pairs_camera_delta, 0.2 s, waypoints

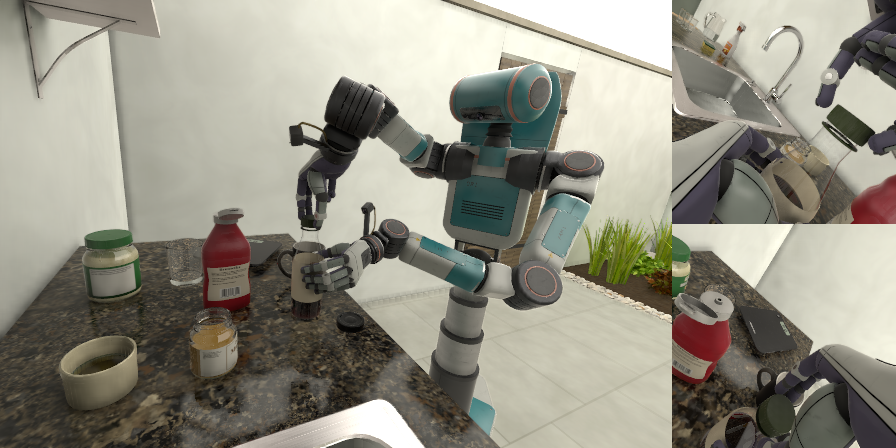R -47 -13 601, -7 96 27, -44 -27 86, 46, tips 16 17 122, 24 78 123, 7 77 123, -8 31 78, -19 33 70. L -55 83 629, -98 18 -3, -8 -27 96, 55, tips 14 -11 123, 22 -81 123, 4 -81 123, -12 -81 120, -28 -78 107. Camera 355, 7 -96 -26

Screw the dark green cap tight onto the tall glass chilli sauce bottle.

R: position x=+0 y=-1 z=+0 rotation rx=+1.5 ry=-18.6 rz=-5.1 grip=-1 thumb thumb_x=+0 thumb_y=+0 thumb_z=+0 index index_x=+0 index_y=+0 index_z=+0 middle middle_x=+0 middle_y=+1 middle_z=+0 ring ring_x=+0 ring_y=-1 ring_z=-1 little little_x=+0 little_y=+0 little_z=+1 | L: position x=+0 y=+0 z=-1 rotation rx=+0.1 ry=-0.1 rz=+0.1 grip=-15 thumb thumb_x=+1 thumb_y=-33 thumb_z=-10 index index_x=-1 index_y=+18 index_z=-2 middle middle_x=+1 middle_y=+11 middle_z=-2 ring ring_x=+0 ring_y=+7 ring_z=+0 little little_x=+0 little_y=+0 little_z=+0
